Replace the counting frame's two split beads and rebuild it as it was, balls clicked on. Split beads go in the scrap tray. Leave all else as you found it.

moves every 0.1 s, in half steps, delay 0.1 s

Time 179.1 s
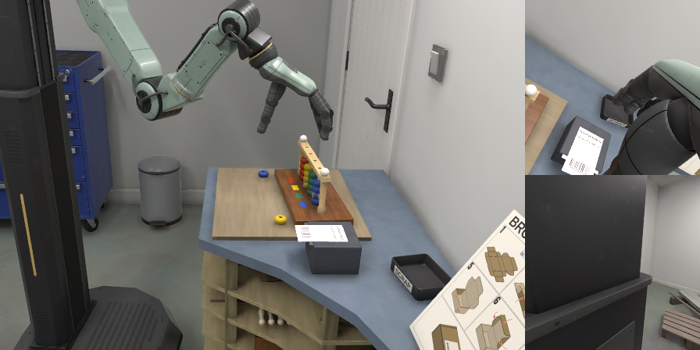C524 R520593517500600500600500497115t519487648i527625649m505626650r484626645e437589555

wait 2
Ri501500500m501500500r500488501
Ri502500500m502500500r500451492
Ri503500500m502500500r502430465
Rm502500500r503440438
Rr504472445
hold
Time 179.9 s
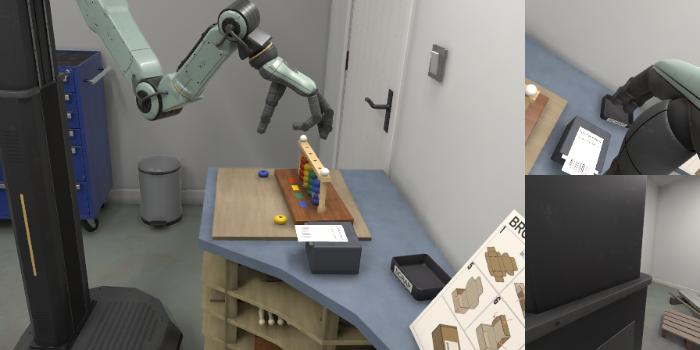C524 R520593517500600500600500497115t519487647i530625649m507626650r485554611e437589555

Rr500500491
Ri500499500
R499500518t500504501i500494501m500496500
R496498545t500507501i500491501m500493500
R494496572500500498500t500510501i500489500m500490500
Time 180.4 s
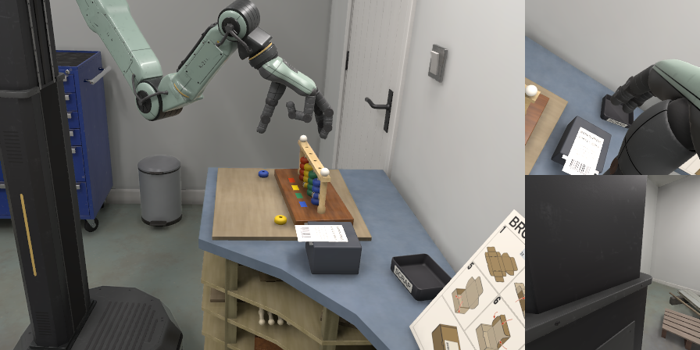C524 R520593518500600500600500497115t519488648i530623650m508625650r487548580e437589556

R491496591t500510500i500489500m500489500
R491496599500500498500t500510500i500490500m500489500
R491496601502500498500t500510500i500490500m500489500
R493496601502500498500t500511500i500490500m500489500
R493496599t500511500i501489500m500489500
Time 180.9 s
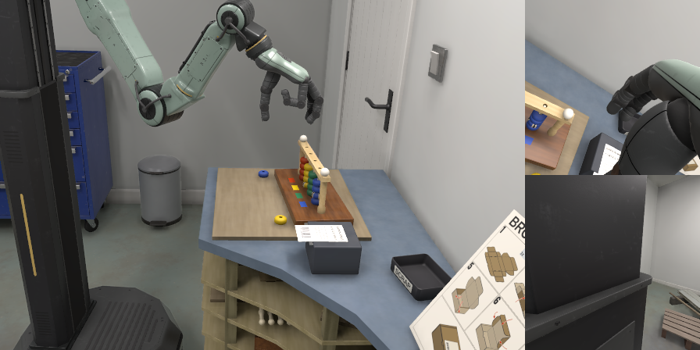C524 R518592542503600500600497497084t520504649i530605650m508608650r487548580e435597569

R491496599502500498500t500511500i501489500m500489500
R491496601t500510500i500489500m500489500
R491498601t500510500i500489500m500489500
R493496599500498498500t500509500i500494500m500489500
R493496599t500509500i500495500m500495500
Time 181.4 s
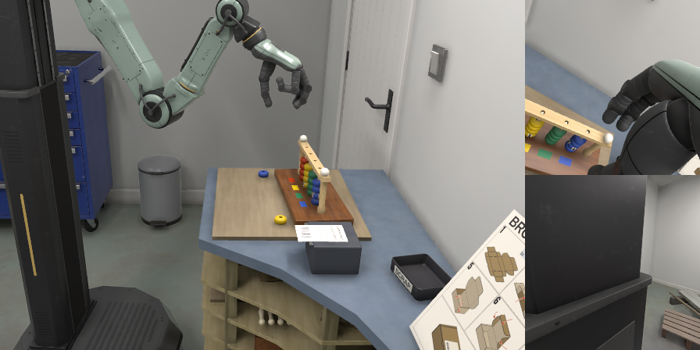C524 R515591571504600500600496497050t520520649i531588650m508590650r487548580e433603583

R493496599502500498500t500503500m500496500
R493496599t500503500
R491496599502500498500t500502499i500498499m500497499r500500499
R491496601t500509498i499495499m500495499r500500497
R493496601500498498500t500501500i500501500m501500500r500501500
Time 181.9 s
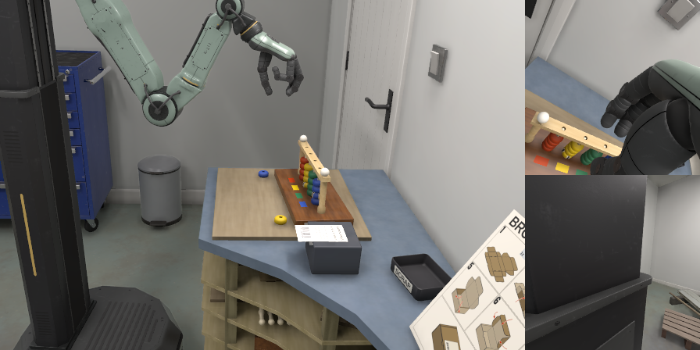C524 R513590598507600500600493497036t520528649i531582650m508583650r487548580e431606597

R495496586500498498500m500502501r500500501
R495498566
R497498539502500500500m500501500
R498498514
hold
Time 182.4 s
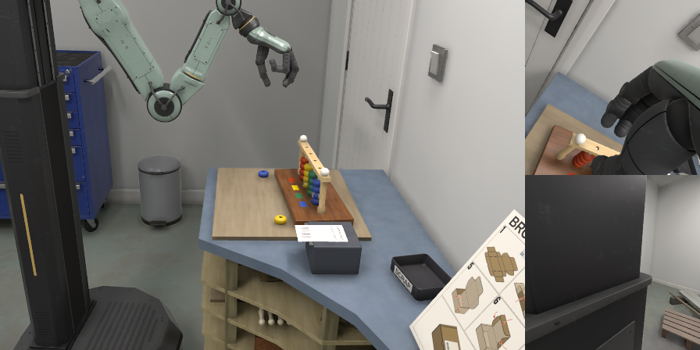C524 R512589619509600499600491497035t520529649i531583650m508583650r487548580e430606608

hold
hold
B500500499
B500500495
B500500489
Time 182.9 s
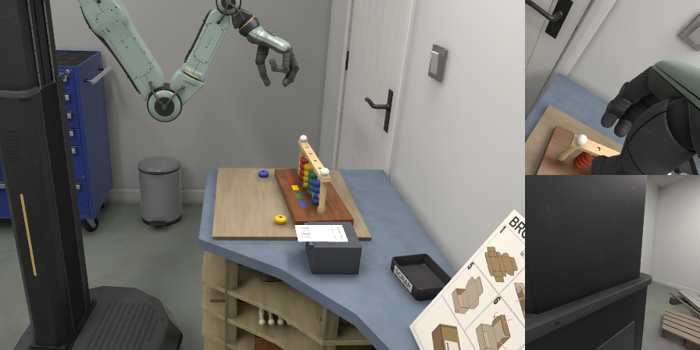C524 R512589619509600500600491497035t520529649i531583650m508583650r487548580e430606608

R500500498 B500500483
B500500479
R500500498 B500500474
B500500469
B500500465
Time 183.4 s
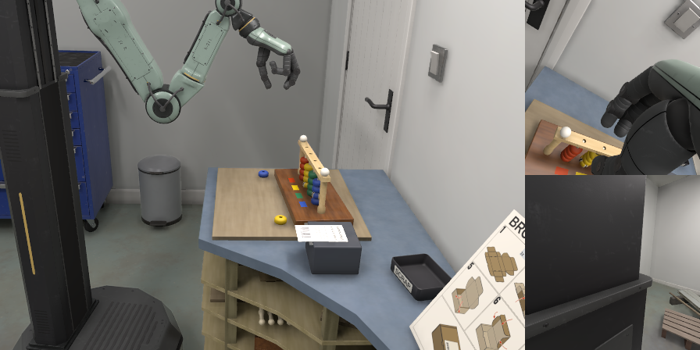C524 R512589609508600499599491490035t520529649i531583650m508583650r487548580e430606603

B500500461
R499500498 B500500456
B500500452
B500500449
B500500446
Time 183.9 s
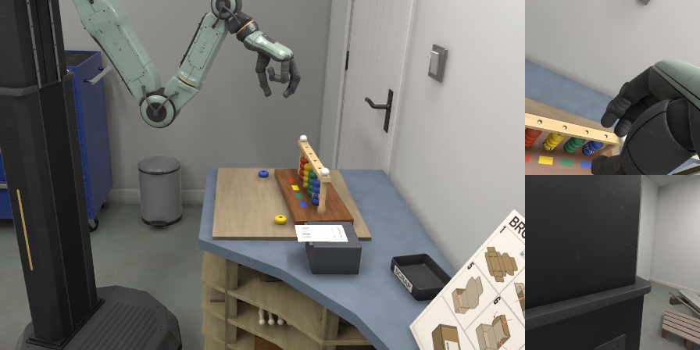C524 R512589588508600498597492477035t520529649i531583650m508583650r487548580e429606592

B500500443
B500500440
B500500437
B500500435
B500500434
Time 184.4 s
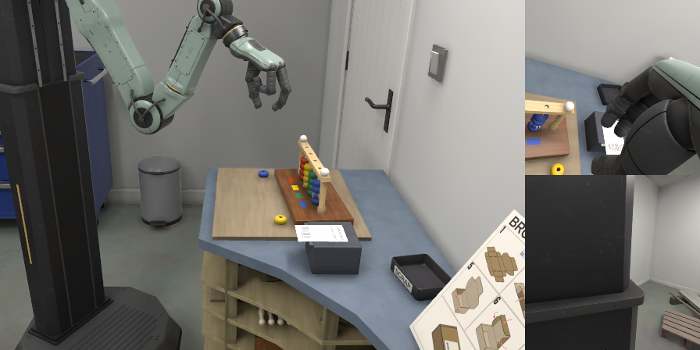C524 R504589551508600496588492454035t520529649i531583650m508583650r487548580e426606577

R499500498 B500500433
B500500432
B500500431
B500500432
B500500432
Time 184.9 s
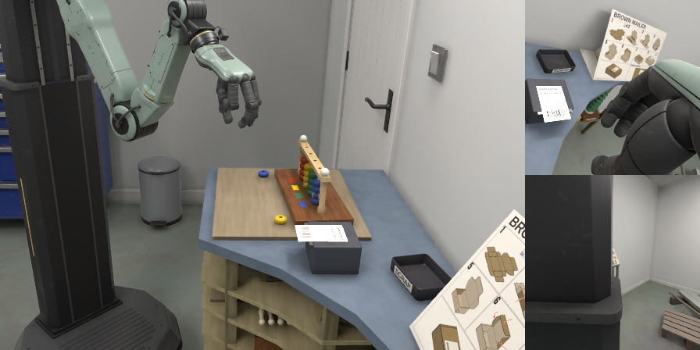C524 R486589516506600494573492432035t520529649i531583650m508583650r487548580e417606562

B500500432
B500500433
B500500435
B500500437
B500500440
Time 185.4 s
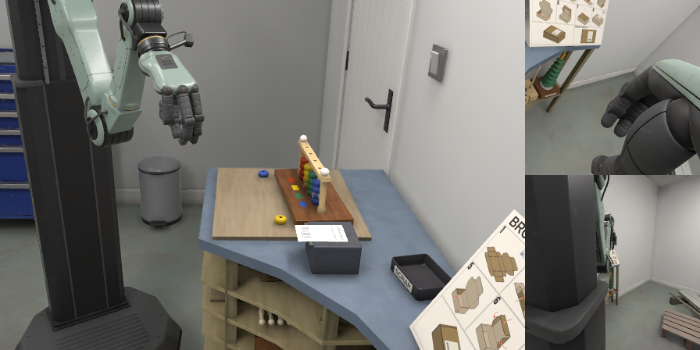C524 R460589487505600493553492415035t520529649i531583650m508583650r487548580e405606549

B500500442
B500500445
R502500501 B500500448
B500500452
B500500456
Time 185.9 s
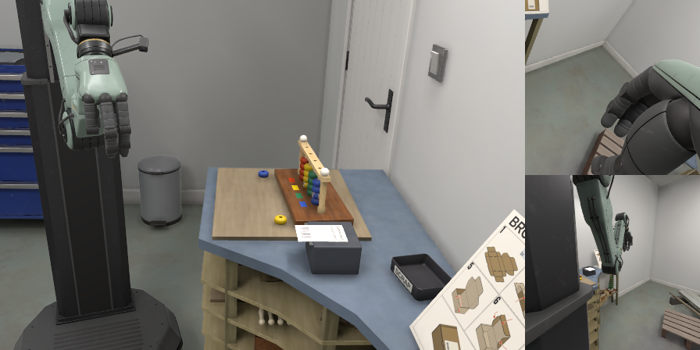C524 R432589468503600492533492406035t520529649i531583650m508583650r487548580e393606540

B500500460
B500500464
B500500469
B500500473
B500500478
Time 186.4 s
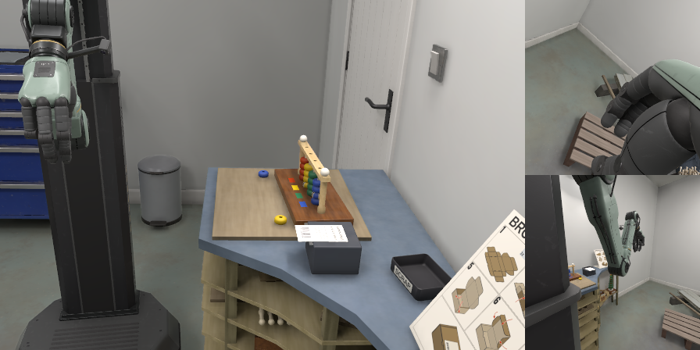C524 R411589459502600492518492402035t520529649i531583650m508583650r487548580e383606537

B500500483
R504500502 B500500488
B500500493
B501500498
B506500500
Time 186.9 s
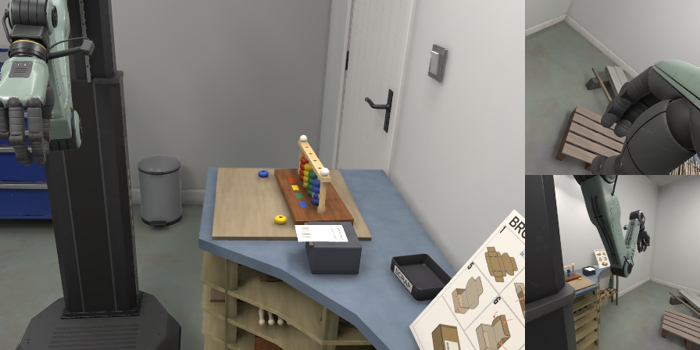C524 R403589456501600492512491401035t520529649i531583650m508583650r487548580e379606536

B513500501
B521500501
R500502494 B529500501
R500502494 B536500500
B542500500
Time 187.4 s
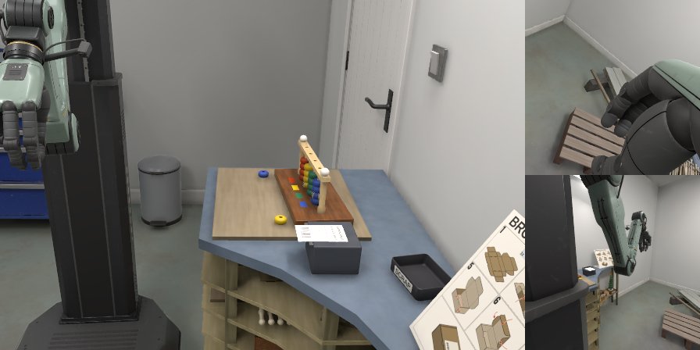C524 R404589448501600491512491401035t520529649i531583650m508583650r487548580e381606527

B547500500
B552500501
B556500501
B558500500
B560500500
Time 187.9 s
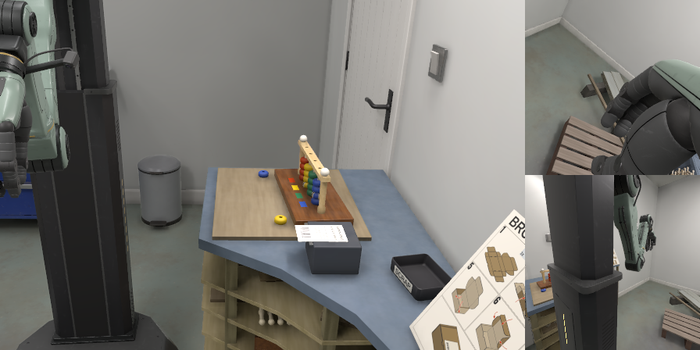C524 R408589421501600491513491401035t520529649i531583650m508583650r487548580e384606500

B561500501
B561500501
B560500500
B557500500
B554500500
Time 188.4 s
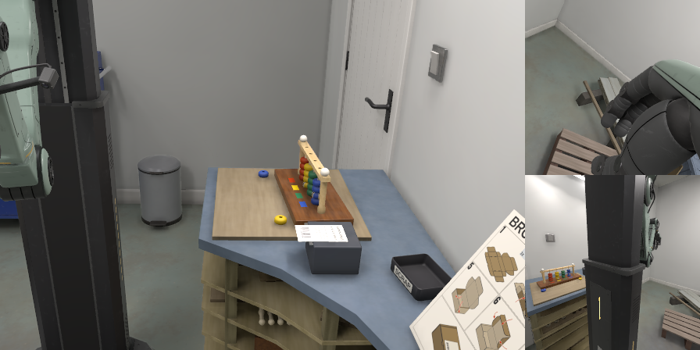C524 R412589387501600492513492401035t520529649i531583650m508583650r487548580e388606466

B550500500
B544500501
B538500501
B533500500
B526500500
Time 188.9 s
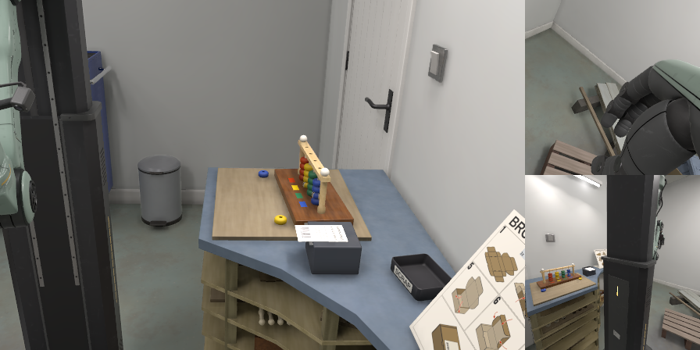C524 R416589362501600492513492401035t520529649i531583650m508583650r487548580e392606440

B517500500
B510500500
B503500501
B500500503
B499500508
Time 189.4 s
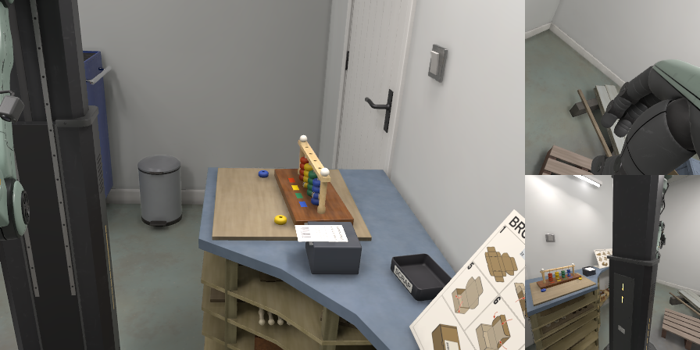C524 R417589352501600492513492401035t520529649i531583650m508583650r487548580e393606431

B500500513
B500500519
B500500523
R502500502 B500500527
B500500531
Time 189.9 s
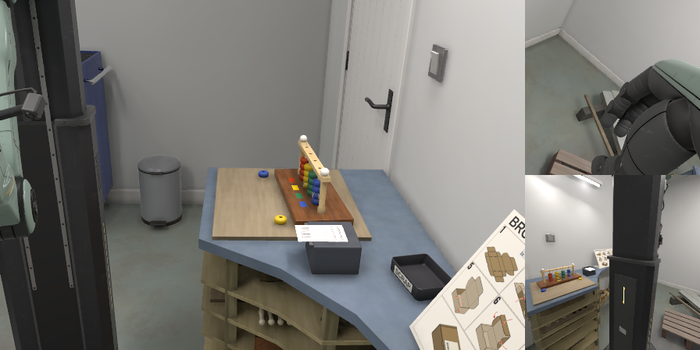C524 R425589355502600492519492402035t520529649i531583650m508583650r487548580e397606432

B500500536
B500500540
B500500543
B500500547
B500500551
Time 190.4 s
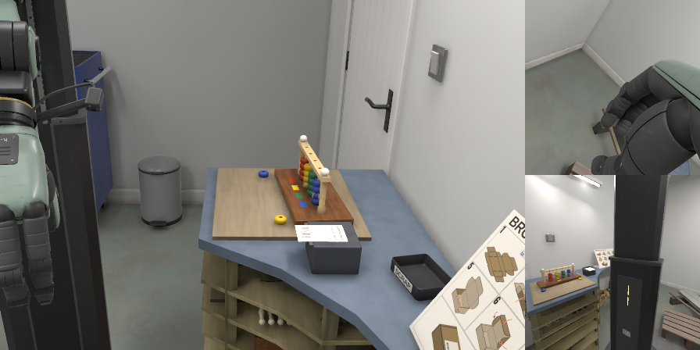C524 R445589364503600492532492406035t520529649i531583650m508583650r487548580e406606436

B500500554
R502498501 B500500556
B500500559
B500500562
B500500564
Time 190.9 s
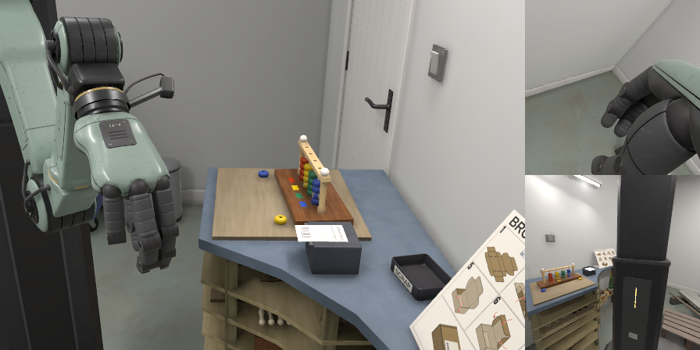C524 R472589382504600493552492415035t520529649i531583650m508583650r487548580e418606444

B500500565
B500500567
B500500568
B500500568
B500500569
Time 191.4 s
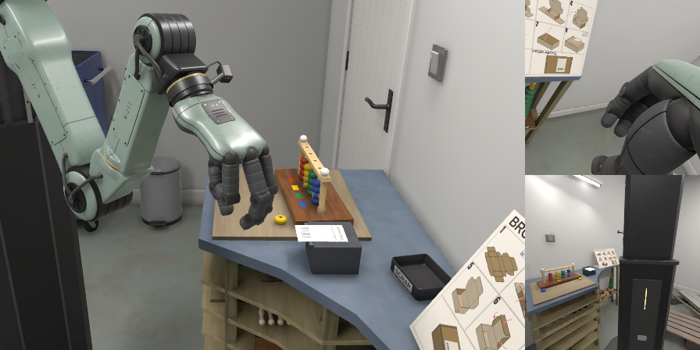C524 R498589410506600494572492431035t520529649i531583650m508583650r487548580e430606457

B500500569
B500500569
B500500568
B500500567
B500500566
